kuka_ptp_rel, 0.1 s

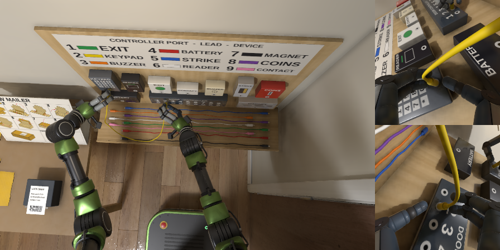R joints -23 21 61 -8 -27 -30, 731 102 119, 73 68 -4, -33 40 85, 37, tips 0 -26 130, 12 30 131, -12 27 130. L joints 24 22 83 39 -68 -90, 731 295 257, 67 -74 -7, 34 39 -85, 20, tips 0 17 127, 12 -17 129, -12 -23 131. Torso joints 691. Base. Camera 393 -36 1268, 22 3 -98, 6 -100 -2

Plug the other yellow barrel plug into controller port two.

R: PTP_REL {A1 0.13, A2 -1.10, A3 1.77, A4 0.37, A5 -0.64, A6 -0.45}
R: GRIP(48.2)
R: SET_index({index_x 0.0, index_y -1.2, index_z 0.1})
L: PTP_REL {A1 0.49, A2 -0.34, A3 0.69, A4 0.20, A5 -0.56, A6 -0.16}
L: GRIP(48.7)
L: SET_thumb({thumb_x 0.0, thumb_y 7.3, thumb_z 0.0})
L: SET_index({index_x 0.0, index_y -9.0, index_z -0.8})
L: SET_middle({middle_x 0.0, middle_y -3.8, middle_z 3.5})
